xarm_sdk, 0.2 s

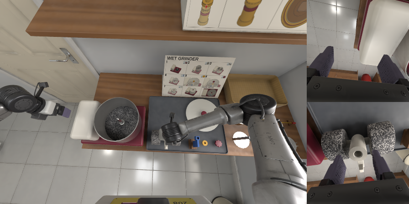R 276 -77 989, 0 0 -100, -3 -100 0, 58. L 370 459 1132, 0 0 -100, -5 -100 0, 94. Base. Head 0 69. Camera 216 0 1671, 36 0 -93, 0 -100 0
right.set_servo_cartesian([275.9, -76.5, 989.4, 179.9, -0.1, -1.6])
right.set_gripper_position(520)
left.set_servo_cartesian([370.3, 459.1, 1131.6, 179.9, 0.0, -2.7])
left.set_gripper_position(848)
base.move(0.0, 0.0, 0.0)
head.move(0.0, 68.8)

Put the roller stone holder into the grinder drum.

right.set_servo_cartesian([275.5, -76.5, 972.9, 179.9, -0.1, -2.2])
left.set_servo_cartesian([370.1, 459.2, 1131.7, 179.9, 0.0, -2.7])
base.move(0.1, 0.1, 0.0)
